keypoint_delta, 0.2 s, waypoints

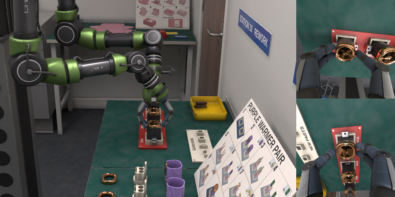R 31 627 1274, 0 100 0, -100 0 -1, 48, tips 0 -32 144, 12 33 146, -12 33 146. L 30 627 1492, 1 100 0, 1 0 -100, 48, tips 0 32 144, 12 -33 146, -12 -33 146. Base. Camera 706, 1 39 92, 100 -1 0

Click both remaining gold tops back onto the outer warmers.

R499490499513499500487499500t500494501i500507501m500507501 L499490500500499487500499514t500508501i500494500m500494500 B500500500
